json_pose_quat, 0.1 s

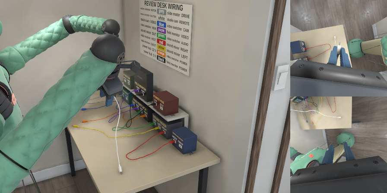R 436 -566 546, 8 52 -85, 16 -85 -50, 30. L 607 -129 495, -19 -43 -88, -92 40 0, 11. Base. Camera 199 -1352 890, 40 83 -39, 90 -44 -1
{"right": {"position": [0.436, -0.566, 0.546], "rotation": [0.266, -0.960, -0.064, -0.061], "gripper": 0.030}, "left": {"position": [0.607, -0.129, 0.495], "rotation": [0.203, 0.532, -0.812, 0.133], "gripper": 0.011}, "base": [0.000, 0.000, 0.000]}

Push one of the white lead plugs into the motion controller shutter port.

{"right": {"position": [0.437, -0.566, 0.546]}, "left": {"position": [0.608, -0.117, 0.520], "rotation": [0.194, 0.552, -0.800, 0.131], "gripper": 0.005}}
